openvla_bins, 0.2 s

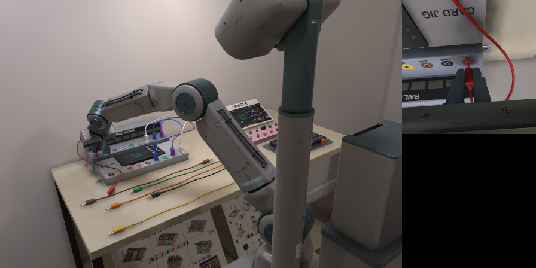R -384 53 1198, -32 51 80, -83 25 -49, 11. Base. Camera 570, -5 -92 -39

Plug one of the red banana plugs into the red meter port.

128 137 133 128 128 128 0 128 128 128
